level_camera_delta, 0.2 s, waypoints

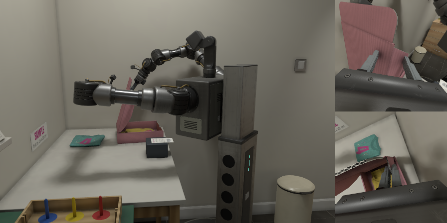R -242 253 1838, -59 81 -5, 0 7 100, 5. L -224 252 1607, 64 27 72, 70 19 -69, 63. Base. Camera 534, 0 21 98, 100 0 0

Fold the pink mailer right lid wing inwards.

R500500500500500500502 L500500500500500500499
